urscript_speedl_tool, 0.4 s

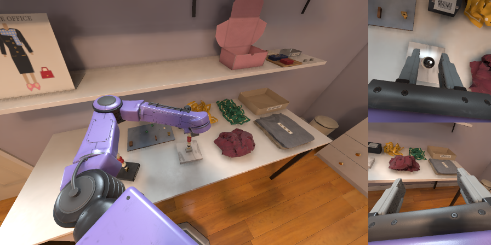R 530 384 -117, 3 12 99, 92 -38 2, 94. L 30 511 453, -14 83 54, 97 0 25, 36. Head 34 45. Camera 1543, 0 71 71, 100 0 0

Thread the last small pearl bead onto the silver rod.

speedl(in_tool([0.000, 0.000, 0.000, 0.00, 0.00, 0.00]), a=5) # right
rq_move(0) # right
speedl(in_tool([-0.065, -0.037, -0.054, 0.00, 0.00, 0.00]), a=5) # left
rq_move(158) # left
set_head([0.00, 0.00])
